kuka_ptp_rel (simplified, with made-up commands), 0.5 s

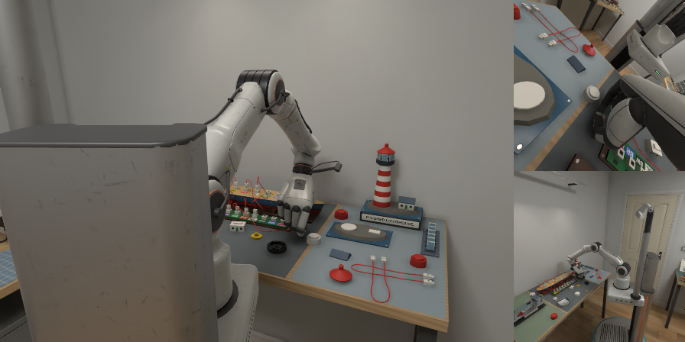R joints 19 56 70 -39 110 135, 564 -206 0, 2 5 -100, -99 16 -1, 0, tips 24 52 154, 26 80 156, 9 64 89, -14 61 80, -31 59 73. Torso joints 554. Base. Camera -491 -192 534, 95 11 -29, 11 -99 -2

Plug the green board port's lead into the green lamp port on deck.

PTP_REL {A1 -0.12, A2 0.07, A3 0.14, A4 0.21, A5 -0.29, A6 0.26}
